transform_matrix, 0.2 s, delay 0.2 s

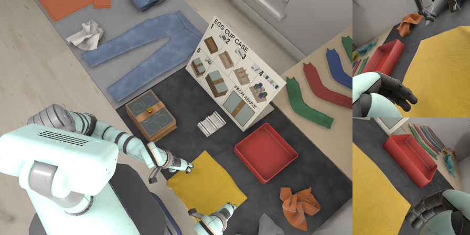R 352 -190 72, 4 0 -100, 100 6 4, 39, tips 13 15 104, 18 66 105, 4 66 105. L 314 29 75, 2 -1 -100, -85 53 -2, 43, tips 12 -11 104, 18 -67 105, 3 -67 105. Base. Camera 122 -228 1228, 24 36 -90, 82 -57 0
right matrix: -0.057 0.998 0.039 0.352 0.998 0.057 -0.001 -0.190 -0.003 0.039 -0.999 0.072; gripper: 0.039; thumb: 0.013 0.015 0.104; index: 0.018 0.066 0.105; middle: 0.004 0.066 0.105
left matrix: -0.532 -0.847 0.016 0.314 -0.847 0.531 -0.011 0.029 0.000 -0.020 -1.000 0.075; gripper: 0.043; thumb: 0.012 -0.011 0.104; index: 0.018 -0.067 0.105; middle: 0.003 -0.067 0.105
base: 0.000 0.000 0.000

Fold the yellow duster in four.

right matrix: -0.057 0.998 0.040 0.353 0.998 0.057 -0.001 -0.190 -0.003 0.040 -0.999 0.072; gripper: 0.042; thumb: 0.013 0.012 0.104; index: 0.018 0.067 0.105
left matrix: -0.291 -0.956 0.026 0.325 -0.957 0.291 -0.004 0.028 -0.004 -0.026 -1.000 0.074; thumb: 0.012 -0.012 0.104
